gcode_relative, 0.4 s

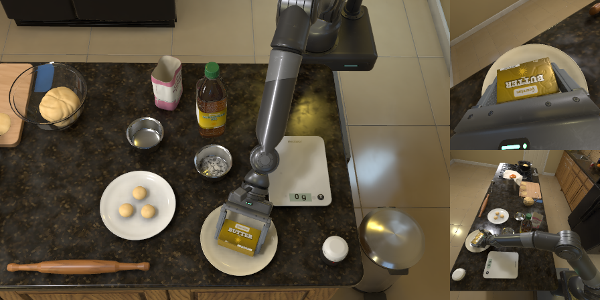R 853 -304 942, 77 -29 -56, -35 -94 0, 99. Camera 1320 -388 2213, -50 4 -86, 2 100 3

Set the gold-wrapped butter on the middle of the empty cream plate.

G91 G1 X-0.4 Y0.4 Z-0.6 A0.0 B0.0 C0.0 S109.6
